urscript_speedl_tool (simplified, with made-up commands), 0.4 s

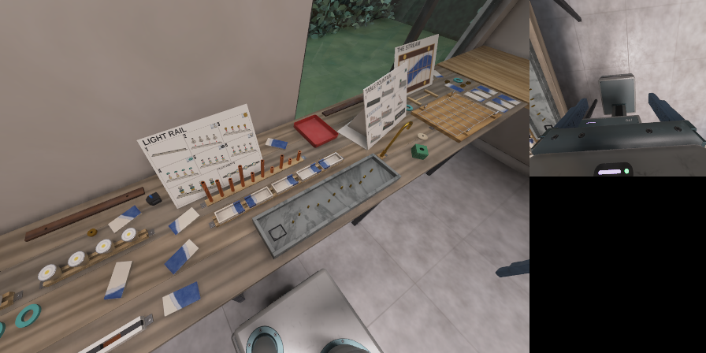R 512 419 13, 0 100 0, 50 0 -87, 110. Base. Head 60 54. Camera 717, 0 81 58, 100 0 0

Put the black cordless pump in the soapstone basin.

speedl(in_tool([0.000, 0.000, 0.000, 0.00, 0.00, 0.00]), a=5)
rq_move(0)
set_base([-0.313, 0.000, -0.006])
set_head([0.00, 0.00])
